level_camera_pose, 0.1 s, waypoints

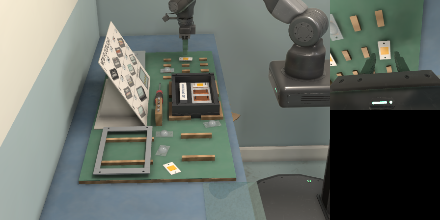R 67 865 2106, 0 100 0, 9 0 100, 45. Base. Camera 932, -1 49 87, 100 3 0
R517716777500600500509500600045 B500500500

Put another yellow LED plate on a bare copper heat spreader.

R517722776500600500509501600045 B500499500
